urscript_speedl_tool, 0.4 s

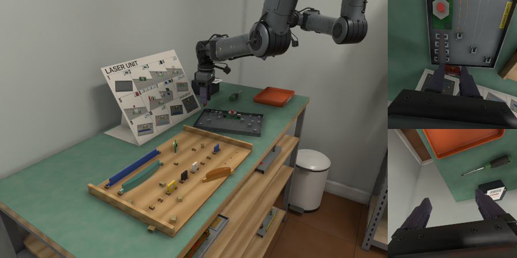R 386 296 1473, -36 88 32, -65 0 -76, 94. L 48 412 1138, 0 100 0, -39 0 -92, 33. Base. Camera 499, 0 44 90, 100 0 0

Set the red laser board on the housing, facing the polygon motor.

speedl(in_tool([0.000, 0.000, 0.000, 0.00, 0.00, 0.00]), a=5) # right
rq_move(0) # right
speedl(in_tool([-0.005, -0.066, 0.068, 0.00, 0.00, -0.27]), a=5) # left
rq_move(255) # left
set_base([0.000, 0.000, 0.000])
